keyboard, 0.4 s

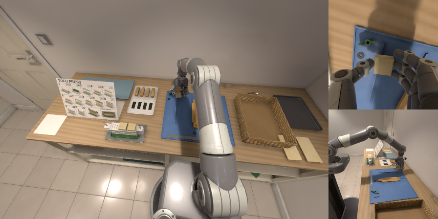R 120 805 733, -5 100 0, 100 5 7, 46, tips 0 -35 176, 30 33 178, 0 35 178, -30 34 178. Base. Head 10 55. Camera 872, 0 82 57, 100 0 0

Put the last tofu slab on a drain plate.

> a71 r16 s50 q12 x16 index 0 -1 0
